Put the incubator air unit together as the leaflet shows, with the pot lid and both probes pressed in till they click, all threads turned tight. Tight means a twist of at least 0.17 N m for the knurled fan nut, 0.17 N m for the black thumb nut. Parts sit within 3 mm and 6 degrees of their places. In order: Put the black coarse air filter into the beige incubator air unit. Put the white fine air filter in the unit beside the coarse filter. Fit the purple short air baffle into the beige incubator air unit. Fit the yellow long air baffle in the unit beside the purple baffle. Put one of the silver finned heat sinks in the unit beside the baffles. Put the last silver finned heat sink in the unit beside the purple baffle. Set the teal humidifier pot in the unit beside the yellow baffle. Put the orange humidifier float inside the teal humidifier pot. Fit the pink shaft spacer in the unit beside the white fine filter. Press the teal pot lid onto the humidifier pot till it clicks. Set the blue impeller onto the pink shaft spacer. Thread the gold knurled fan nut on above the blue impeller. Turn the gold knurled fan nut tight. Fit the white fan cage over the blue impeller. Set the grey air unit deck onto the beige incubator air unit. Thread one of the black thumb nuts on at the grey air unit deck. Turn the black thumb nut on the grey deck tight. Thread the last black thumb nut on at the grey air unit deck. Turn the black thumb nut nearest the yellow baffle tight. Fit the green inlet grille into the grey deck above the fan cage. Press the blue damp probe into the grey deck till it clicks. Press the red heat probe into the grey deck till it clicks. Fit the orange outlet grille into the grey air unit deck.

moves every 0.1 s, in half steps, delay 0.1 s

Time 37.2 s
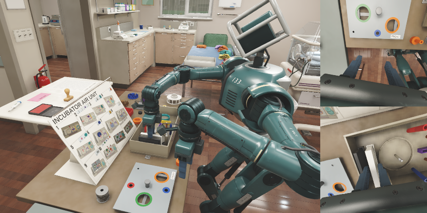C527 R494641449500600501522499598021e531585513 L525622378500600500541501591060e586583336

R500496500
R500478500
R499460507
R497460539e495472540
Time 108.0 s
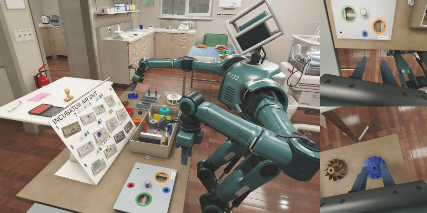C527 R453645602462592510522498598033e549591587 L527623391500600501541499591037e588583348

hold
R498500499
R497500497
hold
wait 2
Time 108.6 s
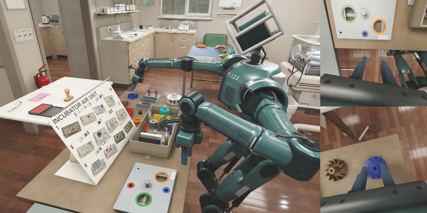C527 R453645602462592510522498598033e548591586 L527623391500600501541499591037e588583348

R500520500500500500505
R500540500
R500548500
R500538500
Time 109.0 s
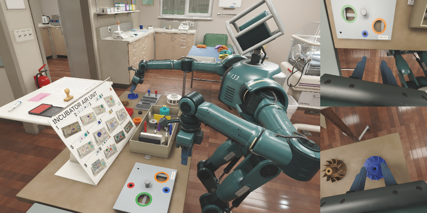C527 R453650602462592510522498598038e548594585 L527623391500600501541499591037e588583348

R500522500
R500508500
hold
hold
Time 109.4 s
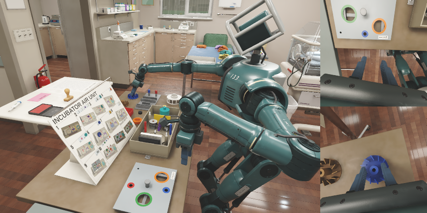C527 R453654602462592510522498598038e548595585 L527622391500600501541499591037e588583348

hold
hold
hold
R502500501
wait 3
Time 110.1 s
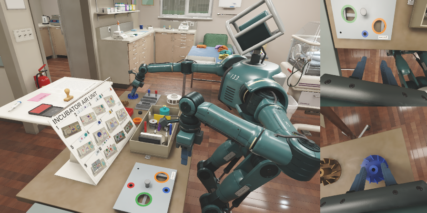C527 R453654602462592510522498598038e548595585 L527622391500600501541499591037e588583348

R500500500499500502477
hold
hold
hold
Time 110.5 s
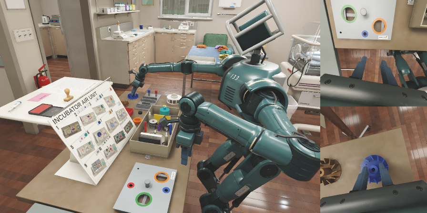C527 R453654602461592510522499598022e548595586 L527622391500600501541499591037e588583348

hold
hold
R501498496
R507480472
R517460444501498498500e523472532
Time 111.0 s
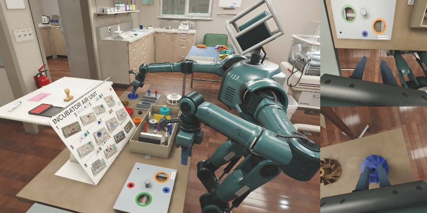C527 R454654601461592510522499598021e549595587 L527623391500600501541499591037e588583348

R529452415500494500500
R537456396498494499500
R539462387498494499500
R539462384500494500500
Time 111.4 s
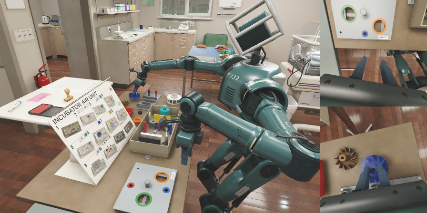C527 R460645583461592509519499598021e554590594 L527622391500600501541499591037e588583348

R539464381500492500500
R537466383498492499500e488478490
R539468381498492499500
R539470381500494500500
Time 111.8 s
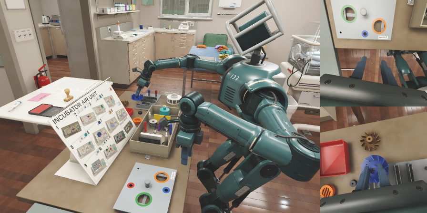C527 R468638559461592507514498599021e553586592 L527622391500600501541499591037e588583348

R540472380500494500500
R539472381500494500500
R540474380498492499500
R539476381498492499500e464484449
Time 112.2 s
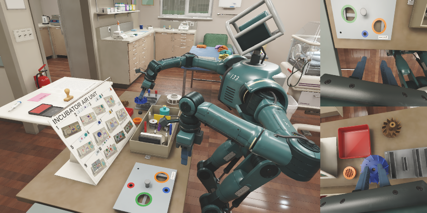C527 R476631534460592506510498600021e547584585 L527622391500600501541499591037e588583348

R540480383500494500500e462478440
R540482383500494500500
R539486381500492500500
R540486380498492499500
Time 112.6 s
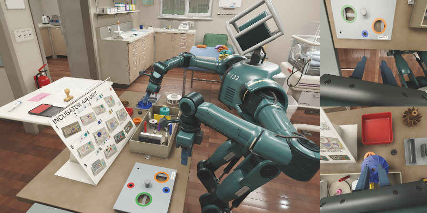C527 R484627509460592504505498600021e539581571 L527623391500600501541499591037e588583348

R540492380500494500500
R540498380500494500500e473490407
R539508381500492500500
R538520388500492500500
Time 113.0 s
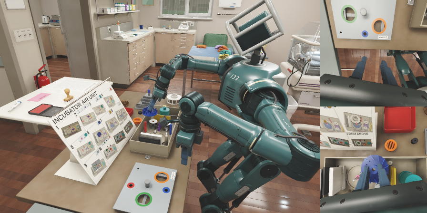C527 R492626483460592502500498600021e533579552 L527622391500600501541499591037e588583348

R530542413
R521554440498496499500
R510540469
hold
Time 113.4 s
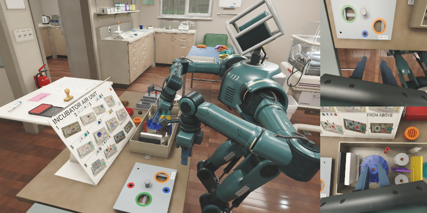C527 R498635467460592501496498600021e532584540 L527623391500600501541499591037e588583348

hold
hold
R500508500
R499518502
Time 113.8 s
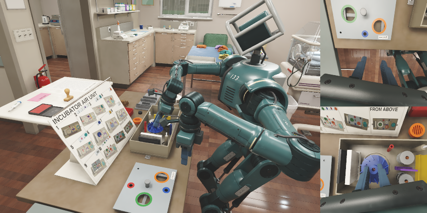C527 R498636467460592500496498600021e532585540 L527622391500600501541499591037e588583348

R499522502
R499516502
R500510500
hold
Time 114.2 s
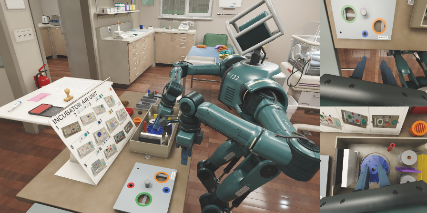C527 R498639467460592500496498600021e532587540 L527622391500600501541499591037e588583348

hold
hold
R500514500
R500528500e500504497
R500534500e500508497
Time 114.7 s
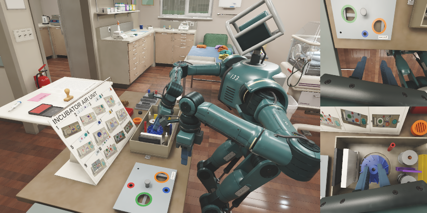C527 R498641467460592500496498600021e532588540 L527622391500600501541499591037e588583348

R500530500 Le500498500
R500526500
R500520500
R500514500
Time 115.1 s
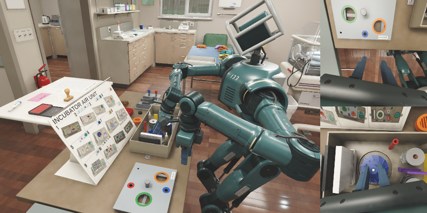C527 R498647467460592500496498600021e532589540 L527622391500600501541499591037e588583348

hold
hold
R500502500500500500518
hold
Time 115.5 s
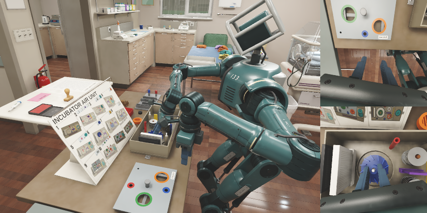C527 R498648467460592500496498600022e532590540 L527623391500600501541499591037e588583348

hold
hold
hold
hold
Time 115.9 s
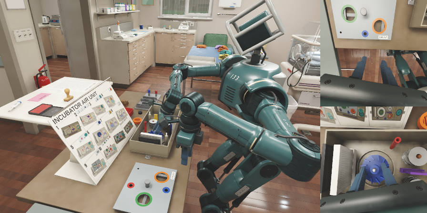C527 R498648467460592500496498600039e532590540 L527622391500600501541499591037e588583348

R500490500
R500474500
R501452508500492500500
R505434522500476497500
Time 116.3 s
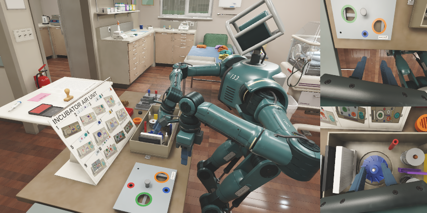C527 R498643467460592499494498600039e532587541 L527623391500600501541499591037e588583348

R507432539501458496500
R509448555504444493500
R510468560504438493500
R511480561504436493500
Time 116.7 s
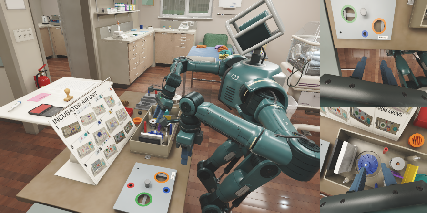C527 R500632477467594487458498591039e534583557 L527623391500600501541499591037e588583348

R513488563505436491500
R512494564506436492500
R512498564507434495500
R513502566507434495500
